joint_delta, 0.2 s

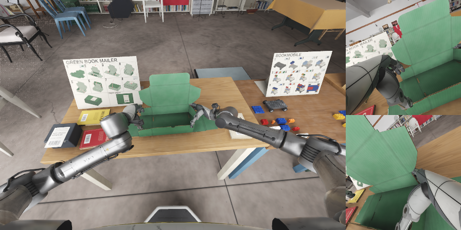R joints 36 46 -60 96 74 -16 64, 638 -80 59, -15 90 -41, 97 6 -23, 104, tips 6 -40 114, 25 142 112, 6 143 112, -11 143 109. L joints 19 41 -48 124 -1 -71 80, 577 159 110, 24 -24 -94, -97 -15 -21, 81, tips 11 -3 134, 25 -100 135, 6 -100 135, -12 -100 131. Torso joints 787. Base. Head 0 50. Camera 130 0 681, 64 -1 -77, -1 -100 0

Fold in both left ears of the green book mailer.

R496496495493508519477500t500501500i501499501m500500500r500499500 L458486491481429533513501t500500500i500501500m500499501r500500500 E499500
